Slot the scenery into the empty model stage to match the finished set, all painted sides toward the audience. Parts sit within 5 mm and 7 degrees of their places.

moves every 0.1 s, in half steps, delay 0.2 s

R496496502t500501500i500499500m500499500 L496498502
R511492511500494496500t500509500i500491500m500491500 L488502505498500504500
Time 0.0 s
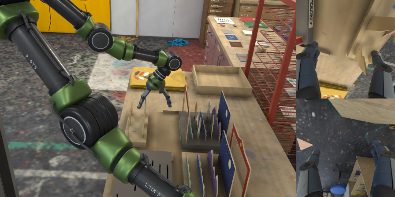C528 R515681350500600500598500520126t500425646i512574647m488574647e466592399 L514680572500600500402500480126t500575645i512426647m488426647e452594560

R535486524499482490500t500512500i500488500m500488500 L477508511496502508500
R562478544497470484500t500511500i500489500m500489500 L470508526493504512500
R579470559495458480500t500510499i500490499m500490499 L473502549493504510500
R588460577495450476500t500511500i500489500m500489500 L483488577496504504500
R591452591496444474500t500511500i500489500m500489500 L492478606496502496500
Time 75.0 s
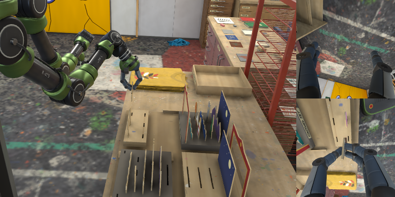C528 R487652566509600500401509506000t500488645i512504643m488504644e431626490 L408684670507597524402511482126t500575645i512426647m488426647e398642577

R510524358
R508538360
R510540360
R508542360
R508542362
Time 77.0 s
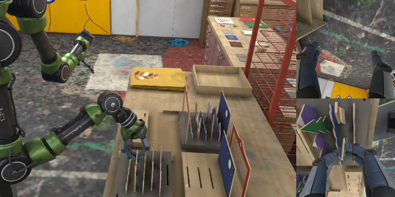C528 R494675470509600500401509506000t500488645i512504643m488504644e401650429 L408684670507597524402511482126t500575645i512426647m488426647e399642578

R498510498502500494500
R498516498
R498516498
R498520498
R498524498
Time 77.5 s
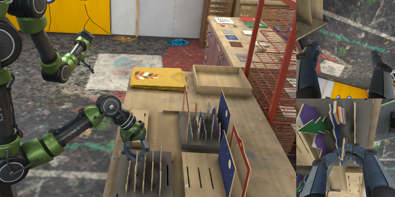C528 R494678470511599501401511506000t500488645i512504643m488504644e399650428 L408684670507597524402511482126t500575645i512426647m488426647e399642577

R498528498
R498526498
R498518498
hold
hold
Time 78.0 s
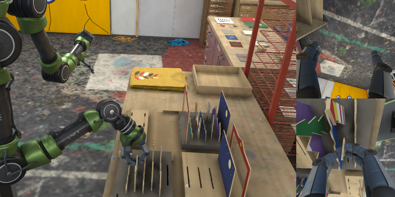C528 R494683470511599501401511506000t500488645i512504643m488504644e398650427 L408684670507597524402511482126t500575645i512426647m488426647e399642577

hold
Rt500492500i500508503m500508503
Rt500493499i500511504m500511504
Rt500494498i500512504m500512504
Rt500495500i500507502m500507502
Rt500498501i500499500m500501500
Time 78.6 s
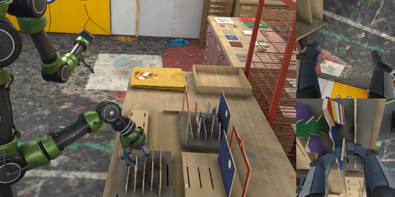C528 R494683470511599501401511506014t500482644i512513647m488513647e398650427 L408684670507597524402511482126t500575645i512426647m488426647e399642577

Rm500497499
Rt500501501i500496499
Ri500498500
Rm500498500
hold
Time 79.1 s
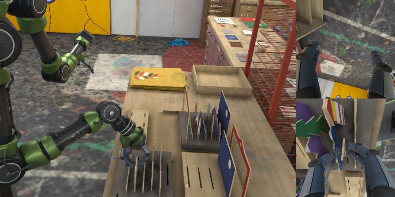C528 R494683470511599501401511506014t500481645i512512647m488512647e398650427 L408684670507597524402511482126t500575645i512426647m488426647e399642577

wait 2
R498484498
R498466498
R498436498
R498414504
R495398522
R491396546
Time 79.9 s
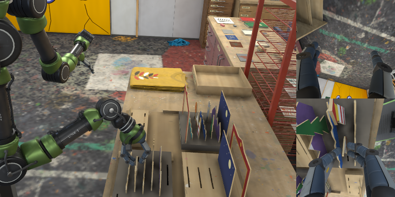C528 R494677470511599501401511506013t500481645i512512647m488511647e400650429 L408684670507597524402511482126t500575645i512426647m488426647e399642577

R483422577
R480454603500500502500
R477486619
R477506625
R475518625500500502500
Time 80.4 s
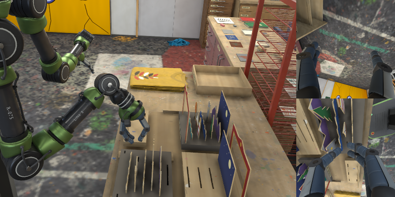C528 R491661486511599500401511506013t500481645i512512647m488511647e411650437 L408684670507597524402511482126t500575645i512426647m488426647e399642577

R475522625500500502500
R475522625
R477520625500500502500
R477520621
R480518609
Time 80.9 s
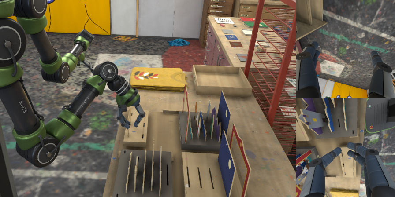C528 R486665513510599499401510506013t500481645i512512647m488511647e418648450 L408684670507597524402511482126t500575645i512426647m488426647e399642577

R483514587
R486510561
R490504533
hold
hold
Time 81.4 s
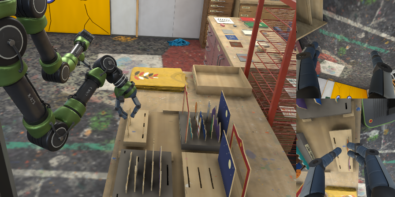C528 R484668530510600499401510506013t500481645i512512647m488511647e421644461 L408684670507597524402511482126t500575645i512426647m488426647e399642577

hold
R500510498
R500524498500500502500
R500542498
R500552498
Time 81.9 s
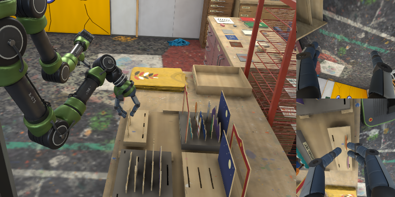C528 R483669531509600500401509506013t500481645i512512647m488511647e421644461 L408684670507597524402511482126t500575645i512426647m488426647e399642577

R498552498
R498542498
R498526498
hold
hold
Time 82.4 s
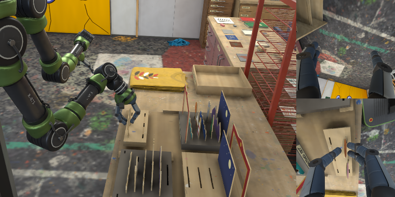C528 R483678531508600499401508506013t500481645i512512647m488511647e420645459 L408684670507597524402511482126t500575645i512426647m488426647e399642577

hold
hold
Rt500508500i500493497m500493497
hold
Rt500507500m500494498
hold
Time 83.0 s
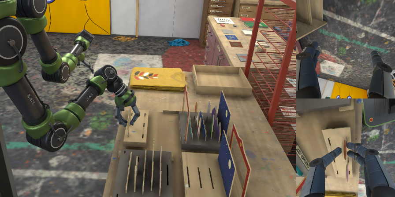C528 R484679531509600499401509506004t500486646i512507645m488507645e420645459 L408684670507597524402511482126t500575645i512426647m488426647e399642577

Rt500504500i500496500m500497500
Rt500506499i500495499m500496499
Rt500507498i500493498m500495498
Rt500508497i500492497m500494497
Rt500509496i500491496m500493496
Rt500509495
hold
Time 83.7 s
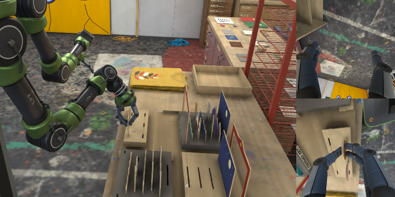C528 R484679531509600499401509506000t500488646i512505645m488505645e420645459 L408684670507597524402511482126t500575645i512426647m488426647e399642577

hold
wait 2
R498482498
R498462498
R498430496
R501406488
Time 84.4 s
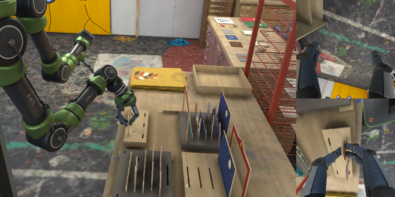C528 R483678531509600499401509506000t500488645i512504645m488505644e420645459 L408684670507597524402511482126t500575645i512426647m488426647e399642577

R508398464
R516410435
R526450403
R531492384
R533528374500500500500
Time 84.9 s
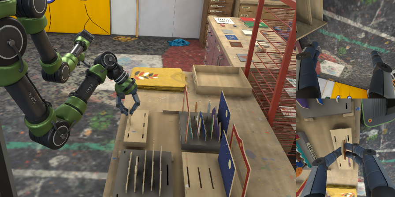C528 R485661525509600500401509506000t500488645i512504645m488505644e422645459 L408684670507597524402511482126t500575645i512426647m488426647e399642577

R533542374
R531548378
R529546387
R523538409
R516526435
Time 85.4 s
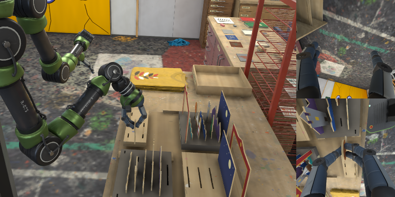C528 R492666500508600500401508506000t500488645i512504645m488505644e416649442 L408684670507597524402511482126t500575645i512426647m488426647e399642577

R508514462
hold
hold
hold
R498504496498502502500
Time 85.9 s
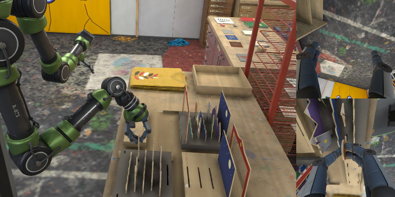C528 R495671489509600500401509506000t500488645i512504645m488505644e412650438 L408684670507597524402511482126t500575645i512426647m488426647e399642577

R498510496496502502500
R498514496
R498518498
R498520498
R496524498
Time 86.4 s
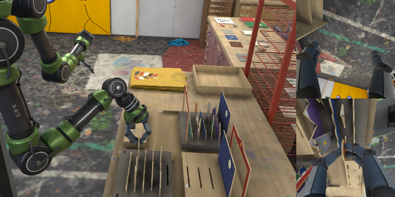C528 R495673489508600498401508507000t500488645i512504645m488505644e412650438 L408684670507597524402511482126t500575645i512426647m488426647e399642577

R498526498
R498526498
R498520498
hold
hold
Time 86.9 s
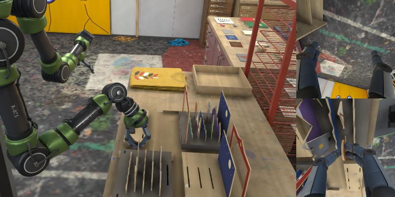C528 R495678489508600498401508507000t500488645i512504645m488505644e411650437 L408684670507597524402511482126t500575645i512426647m488426647e399642577

hold
Rt500492500i500506502m500508503
Rt500493499i500509502m500511504
Rt500494498m500512504
Rt500495500i500506501m500507502
Rt500498501i500501501m500500499
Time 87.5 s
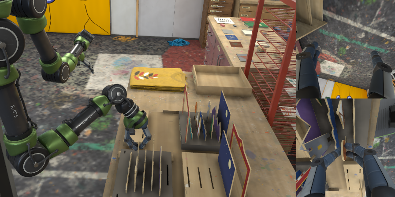C528 R495679489508600498401508507013t500482644i512511646m488513647e411650437 L408684670507597524402511482126t500575645i512426647m488426647e399642577

Rt500500501i500499500m500497499
Rt500501501m500496499
hold
hold
hold
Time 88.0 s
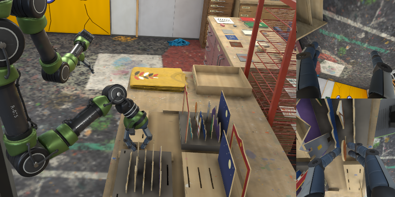C528 R495679489508600498401508507014t500481645i512512647m488512647e411650437 L408684670507597524402511482126t500575645i512426647m488426647e399642577

R498482498
R500460498
R502426498
R508400494
R529386490
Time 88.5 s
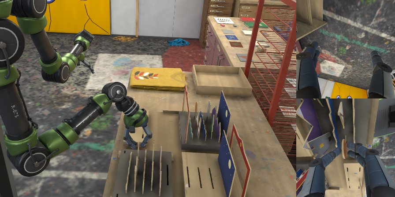C528 R495671489508600498401508507014t500481646i512512647m488511647e412650438 L408684670507597524402511482126t500575645i512426647m488426647e399642577

R553386483
R586410473
R610436466
R626462461500500500500
R634476462
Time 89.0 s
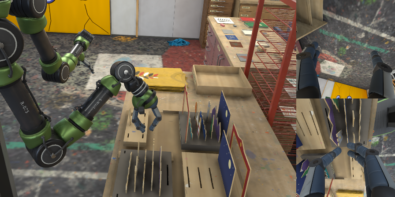C528 R507653486508600498401508507014t500481646i512512647m488511647e427647447 L408684670507597524402511482126t500575645i512426647m488426647e399642577

R637484460
R635488460502500498500
R635488460
R636490462
R636490462
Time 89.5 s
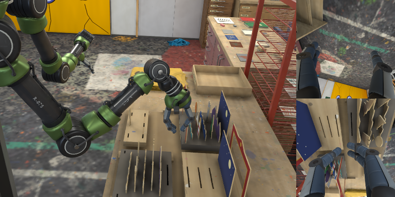C528 R536650478507600499400507507014t500481646i512512647m488511647e446639450 L408684670507597524402511482126t500575645i512426647m488426647e399642577

R636490462
R637488460
R634488462502498496500
R630488462
R620490465
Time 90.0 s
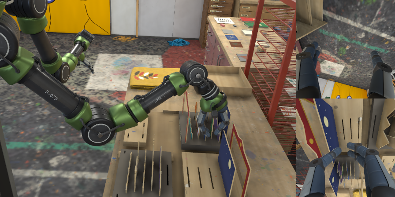C528 R565648470507600499400507506014t500481646i512512647m488511647e466626449 L408684670507597524402511482126t500575645i512426647m488426647e398642577

R598492472
R571494480
R539496488
hold
R502498498
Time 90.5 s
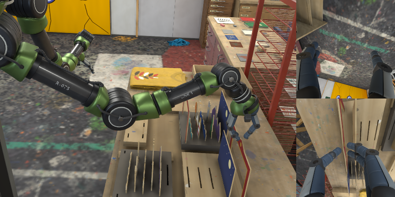C528 R584646464508600500400508506014t500481646i512512647m488511647e480611448 L408684670507597524402511482126t500575645i512426647m488426647e398642577

hold
hold
hold
hold
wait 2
R496500498
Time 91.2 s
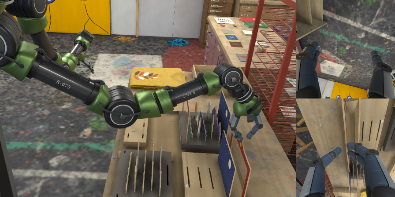C528 R585646465509600500401509506014t500481646i512512647m488511647e480611448 L408684670507597524402511482126t500575645i512426647m488426647e398642577

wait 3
R496506498
R496516500
R496532500
R498540498
R500540498
